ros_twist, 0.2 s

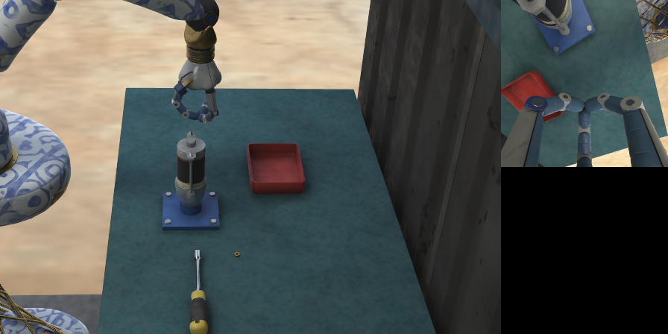R 446 277 145, 1 -2 -100, -84 54 -2, 4, tips 0 -10 132, 8 5 132, -9 5 132. Base. Camera 1089 -1169 1113, -28 77 -57, 93 36 4

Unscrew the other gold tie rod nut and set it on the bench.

twist: {linear: {x: -0.010, y: 0.035, z: -0.213}, angular: {x: 0.06, y: 0.00, z: -1.34}}
gripper: {position: 0.000}
thumb: {thumb_x: 0.000, thumb_y: 0.000, thumb_z: 0.000}
index: {index_x: 0.000, index_y: 0.000, index_z: 0.000}
middle: {middle_x: 0.000, middle_y: 0.000, middle_z: 0.000}
cmd_vel: {linear: {x: 0.000, y: 0.000}, angular: {z: 0.00}}
